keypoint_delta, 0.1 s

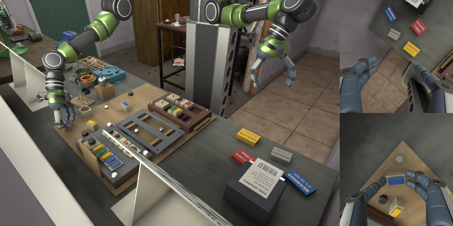R -428 513 660, 0 100 0, -7 0 100, 40, tips 0 -30 145, 12 28 147, -12 28 147. L 336 342 630, 12 95 -29, -96 19 20, 80, tips 0 49 146, 12 -48 147, -12 -48 147. Base. Camera 558, -2 59 81, 100 3 0

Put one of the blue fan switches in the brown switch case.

R500500500498501516501501484t500510497i500493498m500494498 L500500500504499499495501500t500499500i500501500m500501500 B500500500
